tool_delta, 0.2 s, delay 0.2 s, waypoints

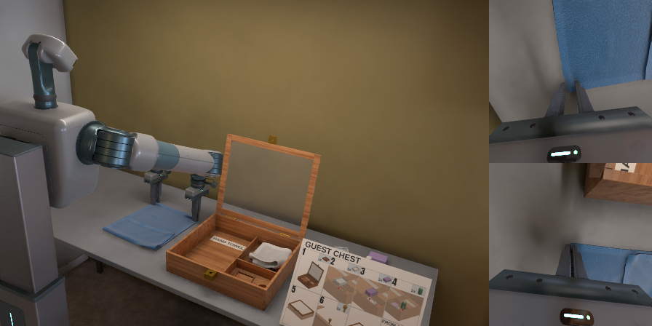R -171 1049 1784, -4 100 -7, -52 -8 -85, 4. L -390 1050 1930, -4 100 -6, -52 -7 -85, 24. Base. Camera 1064, 2 39 92, 100 -6 0

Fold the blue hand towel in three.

R500499502499500499496 L501500502500500500477 B500500500
